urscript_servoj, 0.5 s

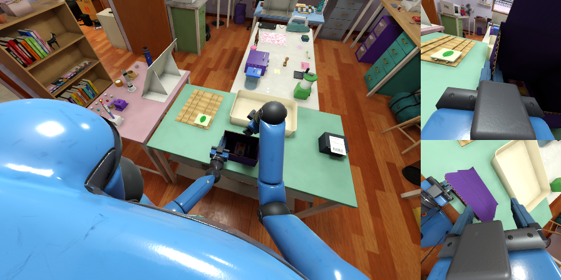R joints -31 29 106 -2 -104 -49, 576 76 298, 46 25 -85, 88 -24 41, 86. L joints -13 -10 87 -112 -27 116, 563 196 107, 98 20 -4, 20 -98 2, 7. Torso joints 704. Base. Head 28 56. Camera 93 33 838, 49 26 -83, 47 -88 0
servoj([-0.5421, 0.5095, 1.8490, -0.0275, -1.8102, -0.8573]) # right
rq_move(23) # right
servoj([-0.2355, -0.1802, 1.5213, -1.9561, -0.4699, 2.0305]) # left
rq_move(237) # left
set_torso([0.704])
set_base([0.000, 0.000, 0.0000])
set_head([0.4857, 0.9796])

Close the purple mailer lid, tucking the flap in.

servoj([-0.6156, 0.7261, 1.3873, -0.1251, -1.8366, -1.1755]) # right
servoj([-0.2341, -0.1796, 1.5223, -1.9382, -0.4660, 2.0165]) # left
rq_move(242) # left
set_base([0.000, 0.000, 0.0005])
set_head([0.4835, 0.9801])
